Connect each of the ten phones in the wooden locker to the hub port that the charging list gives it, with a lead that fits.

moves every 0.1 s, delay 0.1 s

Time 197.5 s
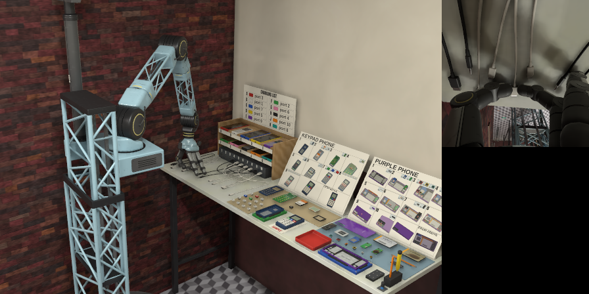C520 R454768881493598482573493432007t500482658i530611668m500513660r470614666e443596843

R500494500t500508495i500501499m500487493r500497502
R500487500501494499500
R501478501502483499500t500509495i500502499m500486492r500499500
R504471503502470499500
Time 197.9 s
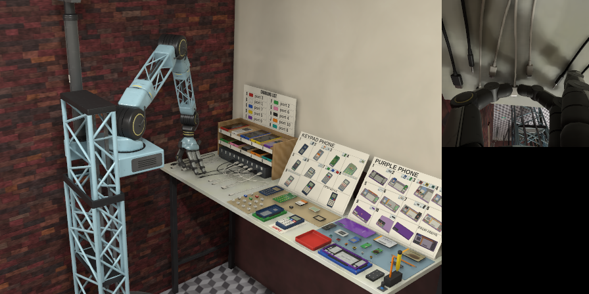C520 R454764881495598483576493436007t500482658i530608671m500513660r470609670e441592841

R508468506502458498500t500510494i500501499m500485491r500501499
R513471509501451498500e500480485
R516477512500448498500i500498501r500503498e507487487
R520484514499448499500i500496502
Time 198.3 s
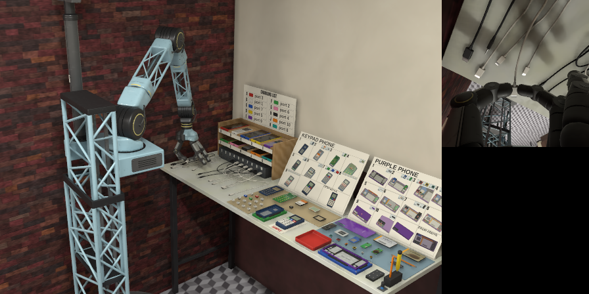C520 R458752884506599486599492489007t500482658i530608670m500513660r470604673e441584835

R521489515498448500500i500495503
R523493516497448500500i500495503
R524496516497448501500i500495503
R526500516498450501500
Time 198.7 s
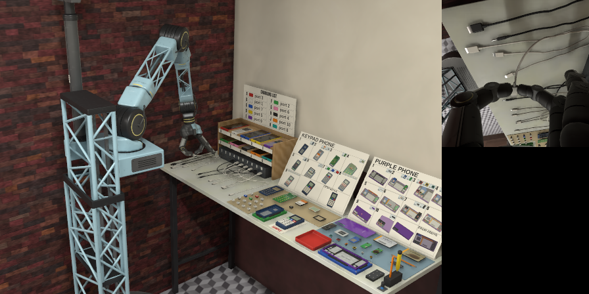C520 R467748890515598491581494559007t500482658i530603673m500513660r470604673e449584832

R527502517498452501500e536512489
R526505517498453501500
R526507518499455502500
R525509517500456502500
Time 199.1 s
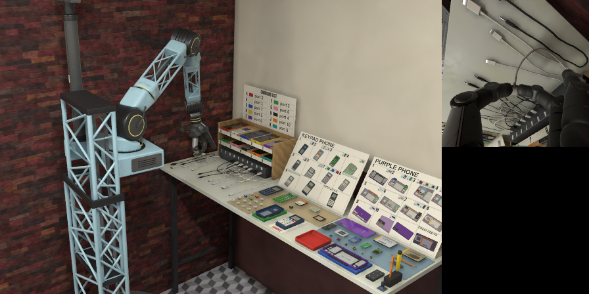C520 R477749897516599498526498596007t500482658i530601674m500513660r470604673e464590827

R526510517501458501500
R526511517501459501500
R526513517502461501500
R527514517503462501500e543533482
